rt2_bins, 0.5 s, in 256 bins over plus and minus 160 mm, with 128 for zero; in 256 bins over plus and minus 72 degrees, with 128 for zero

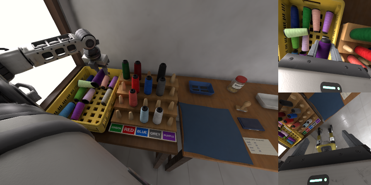R 396 -73 571, 0 0 -100, 0 -100 0, 110. L 402 495 205, 22 13 -97, 36 -93 -4, 38. Base. Head 34 48. Camera 105 44 585, 56 37 -74, 56 -83 0

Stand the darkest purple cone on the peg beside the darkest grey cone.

0 128 128 128 128 128 128 0 176 55 194 150 95 127 185 128 128 128 128 128
